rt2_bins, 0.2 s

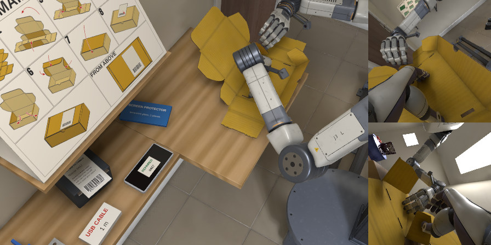R 494 -85 888, 28 81 -52, -47 59 66, 32, tips 15 23 125, 21 70 125, 4 69 125, -12 70 122, -27 72 109. L 452 35 835, 1 -3 -100, -3 100 -3, 96, tips 15 12 123, 21 -104 125, 4 -105 125, -13 -105 122, -28 -102 104. Base. Camera 177 942 1809, 32 -52 -79, -85 -52 0

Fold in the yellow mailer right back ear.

0 133 141 121 128 128 128 178 128 128 128 128 128 128 128 128 128 128 128 128 128 128 128 128 128 128 128 128 128 28 128 128 128 128 128 128 128 128 128 128 128 128 128 128 128 128 128 128
